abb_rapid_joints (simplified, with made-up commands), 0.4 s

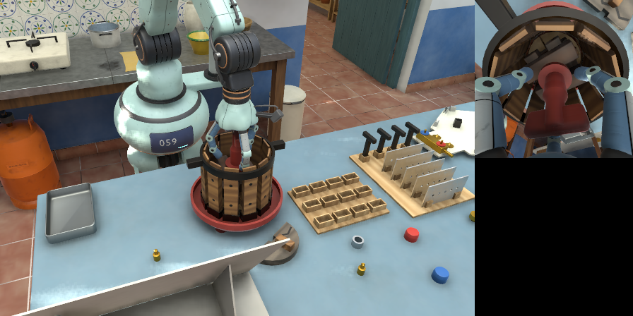R joints -10 17 106 -2 49 72, 447 82 162, 0 0 -100, 49 -87 0, 68, tips 0 -42 146, 36 21 147, -36 21 146. Torso joints 280. Base. Camera 1129 -180 687, -75 29 -59, 36 93 1
MoveAbsJ [-10.2,17.2,106.0,-1.7,49.1,71.7], v10, fine, tool0;
g_MoveTo 68.0;
Set_thumb [0.0,-41.9,146.3];
Set_index [36.5,20.7,146.6];
Set_middle [-36.4,21.2,146.2];
Set_torso [280.0];
Set_base [0.0,0.0,0.0];

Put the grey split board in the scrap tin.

MoveAbsJ [-10.5,12.4,100.7,-1.5,59.1,71.6], v200, fine, tool0;
g_MoveTo 63.5;
Set_thumb [0.0,-35.4,146.3];
Set_index [30.3,17.7,146.7];
Set_middle [-31.0,18.2,146.2];
Set_base [0.1,0.0,0.0];
